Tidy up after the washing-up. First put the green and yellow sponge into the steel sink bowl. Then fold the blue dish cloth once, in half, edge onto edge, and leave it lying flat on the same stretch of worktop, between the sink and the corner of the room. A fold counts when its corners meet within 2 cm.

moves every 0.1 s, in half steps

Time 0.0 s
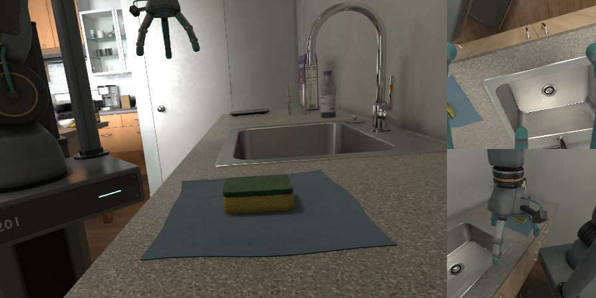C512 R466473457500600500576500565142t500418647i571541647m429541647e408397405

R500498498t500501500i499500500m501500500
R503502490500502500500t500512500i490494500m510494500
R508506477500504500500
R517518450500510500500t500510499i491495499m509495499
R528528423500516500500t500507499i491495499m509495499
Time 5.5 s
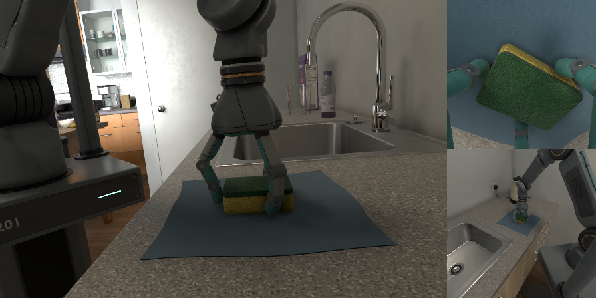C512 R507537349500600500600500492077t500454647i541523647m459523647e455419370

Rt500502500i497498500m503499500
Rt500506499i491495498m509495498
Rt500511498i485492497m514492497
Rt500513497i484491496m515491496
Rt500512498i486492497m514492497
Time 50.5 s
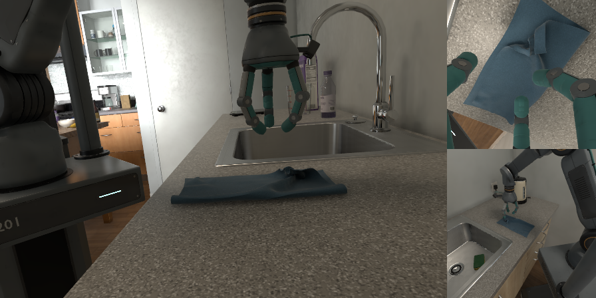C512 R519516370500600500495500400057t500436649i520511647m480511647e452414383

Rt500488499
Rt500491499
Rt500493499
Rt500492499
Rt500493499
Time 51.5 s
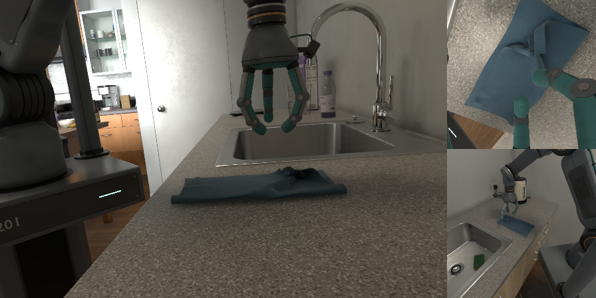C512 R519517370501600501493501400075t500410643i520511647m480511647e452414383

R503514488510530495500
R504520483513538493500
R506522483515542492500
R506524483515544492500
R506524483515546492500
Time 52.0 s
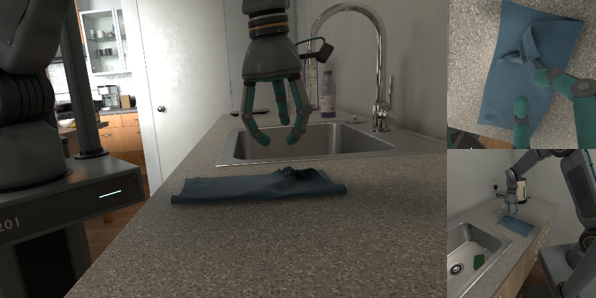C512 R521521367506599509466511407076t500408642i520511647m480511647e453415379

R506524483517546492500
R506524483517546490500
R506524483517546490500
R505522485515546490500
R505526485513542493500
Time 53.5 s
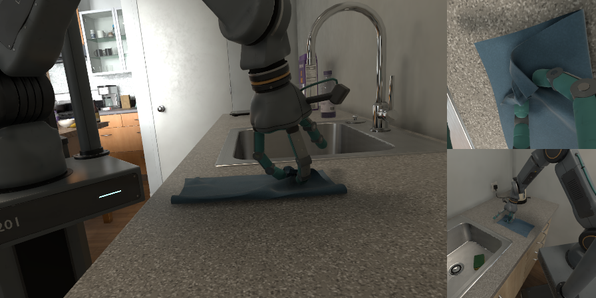C512 R527537369522596519428529437076t500408642i520511647m480512647e459421374

R526498558
R528498560
R532498559
R534496557
R537496553
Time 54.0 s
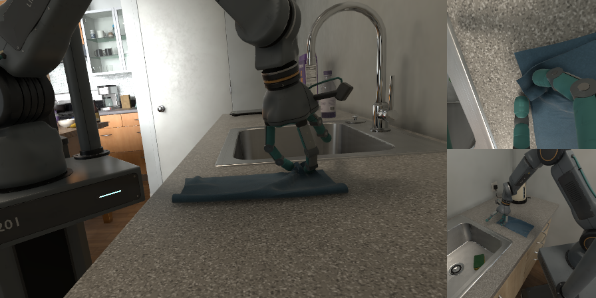C512 R534536382522596519428529437076t500408642i520511647m480512647e463423380

R535490547
R530482539
R521462526
R510438515
R498426504
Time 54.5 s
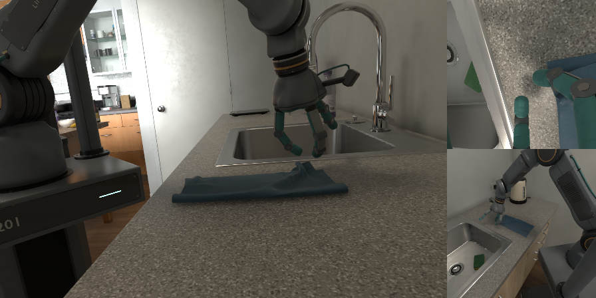C512 R539530388522596519428529437076t500408642i520511647m480512647e464423385

R490428497
R485444493
hold
hold
R498496498
hold
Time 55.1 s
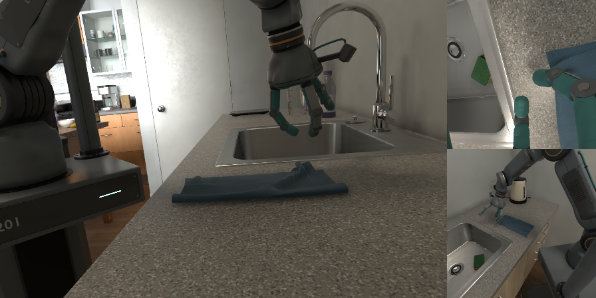C512 R538521388522596519428529437076t500408642i520511647m480512647e458418385

hold
Rt500509503i495497500m505497500
Rt500514506
Rt500527509i496498500
Rt500526507
Rt500520504
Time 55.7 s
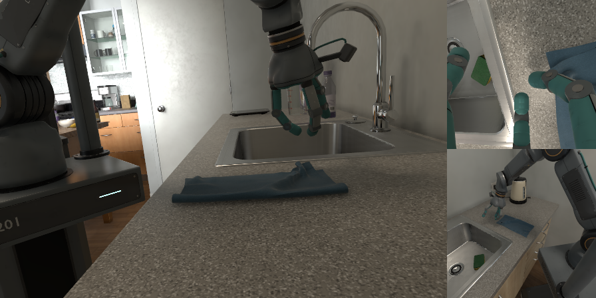C512 R538521388522596519428529437051t500434652i515509647m485509647e458418385

Rt500513500
Rt500510499
Rt500509498
Rt500510498
Rt500510497
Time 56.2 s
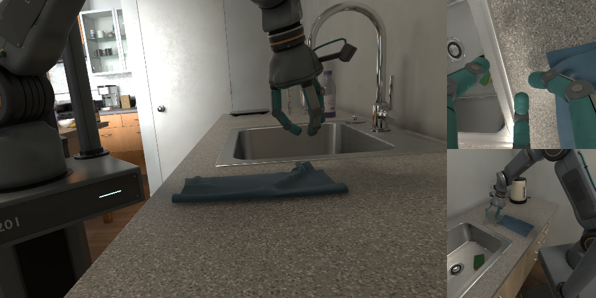C512 R538521388522596519428529437038t500453651i515509647m485509647e458418385

Rt500510497
Rt500507497
hold
hold
R496498496500506502500
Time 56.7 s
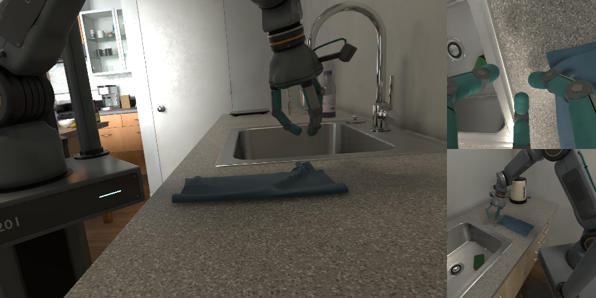C512 R538521388522596519428529437031t500464647i515509647m485509647e458418385

R491500493500512504500
R487504487499520508500
R482508482495528511500
R478510478493536515500
R476510476493540515500
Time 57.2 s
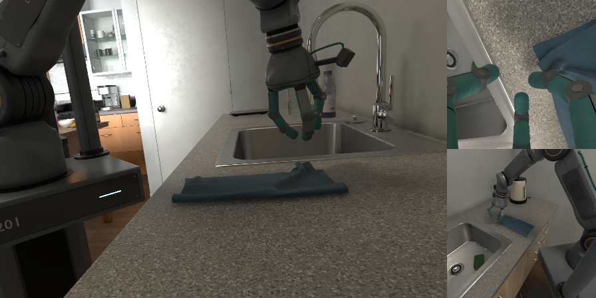C512 R535523385518597513416522451031t500464647i515509647m485509647e458418385

R475510474494542517500
R475510474494542517500
R477512474494542517500
R478512476494540517500
R478512476494540517500
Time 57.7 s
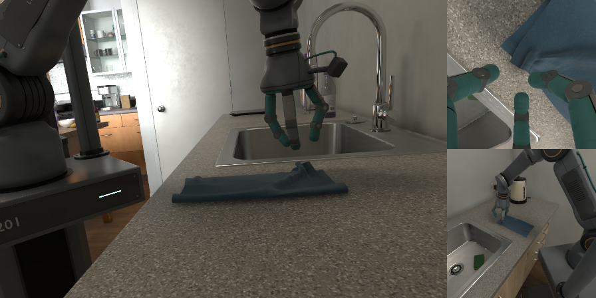C512 R530526379509599505403510477031t500464647i515509647m485509647e459419385

R478514476494540517500
R478522478495538515500
R482532480495532513500
R487544487497520508500
R491554493
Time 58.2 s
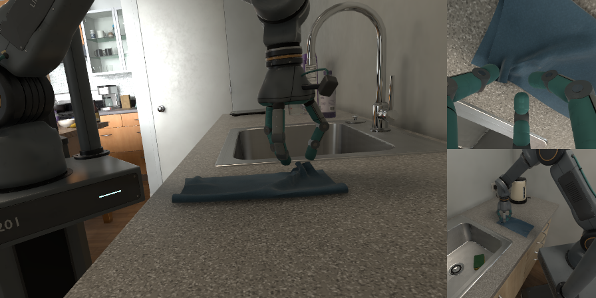C512 R526533375500600500400500500031t500464647i515509647m485509647e463422384

R496548496
R498536498
R498518498
hold
hold
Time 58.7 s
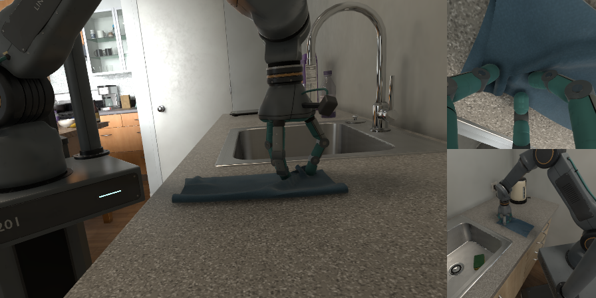C512 R526538375500600500400500500031t500464647i515509647m486508646e466425384

hold
hold
R498502500
R498504500
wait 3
Rt500478500
Rt500477500
Rt500477499
Rt500485499
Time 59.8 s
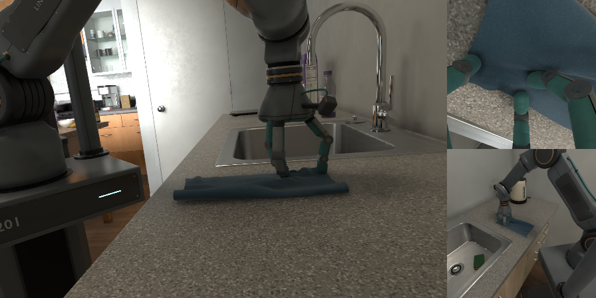C512 R526538375500600500400500500046t500440647i515508646m486508646e466425384

Rt500490500
Rt500494500
hold
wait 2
R498484498
R498468498
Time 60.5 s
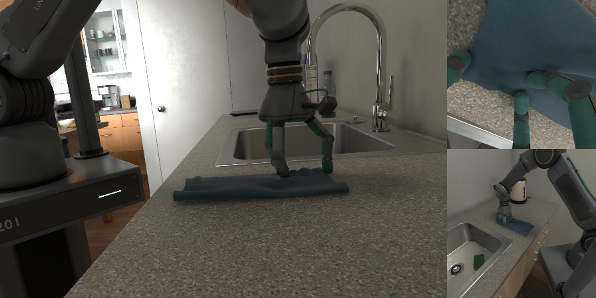C512 R526538375500600500400500500051t500432647i515508646m486508646e466425384

R491444495500494500500
R481430492500486500500
R477440490500476500500
R481462492500478500500
hold
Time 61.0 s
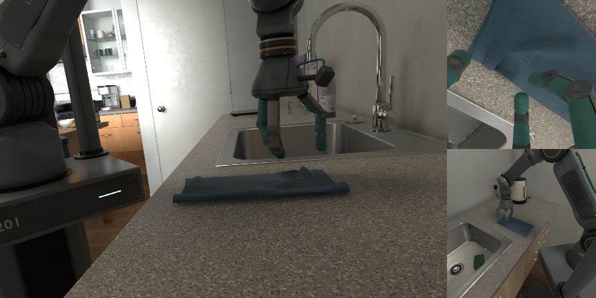C512 R523527374500600500400500490052t500432646i515509646m485508647e459420384

R496494498500494500500
hold
hold
R494498497500494500500t500508501i506503500m494504500
R487498495500488500500t500526500i522512500m478513500
